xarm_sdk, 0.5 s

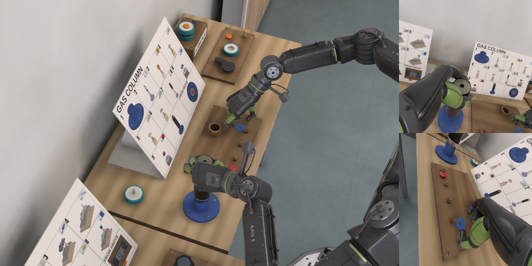R 559 -156 29, 0 0 -100, 50 87 0, 27, tips 17 17 107, 16 76 108, 7 43 74, -10 40 66, -22 39 60. L 532 150 208, 45 -65 -61, -85 -53 -6, 23, tips 15 -26 124, 23 -61 124, 6 -68 125, -10 -44 56, -22 -42 51. Base. Camera 153 937 1427, 28 -56 -78, -87 -49 4
right.set_servo_cartesian([558.6, -155.7, 28.8, -179.9, 0.0, 150.0])
right.set_gripper_position(241)
right.move_thumb(16.6, 17.4, 106.8)
right.move_index(16.1, 76.1, 107.7)
right.move_middle(6.6, 43.2, 74.5)
right.move_ring(-10.2, 40.2, 65.9)
right.move_little(-21.6, 39.0, 59.7)
left.set_servo_cartesian([532.1, 149.7, 207.8, -174.3, -52.0, -62.8])
left.set_gripper_position(206)
left.move_thumb(15.0, -26.1, 123.9)
left.move_index(23.4, -60.8, 123.7)
left.move_middle(5.8, -67.7, 125.0)
left.move_ring(-10.0, -44.2, 55.7)
left.move_little(-22.1, -42.2, 50.5)
base.move(0.0, 0.0, 0.0)

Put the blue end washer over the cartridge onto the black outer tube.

right.set_servo_cartesian([558.5, -156.0, 5.7, -179.9, 0.0, 150.0])
right.move_thumb(16.5, 17.5, 107.4)
right.move_index(16.7, 75.7, 108.3)
right.move_middle(6.6, 43.2, 73.7)
right.move_ring(-10.2, 40.1, 65.8)
right.move_little(-21.3, 39.1, 59.8)
left.set_servo_cartesian([531.3, 150.2, 191.5, -174.2, -51.8, -62.8])
left.set_gripper_position(77)
left.move_thumb(13.5, -49.7, 116.4)
left.move_index(22.4, -55.2, 121.9)
left.move_middle(5.2, -52.0, 117.2)
left.move_ring(-10.2, -43.7, 55.6)
left.move_little(-21.7, -42.2, 50.5)
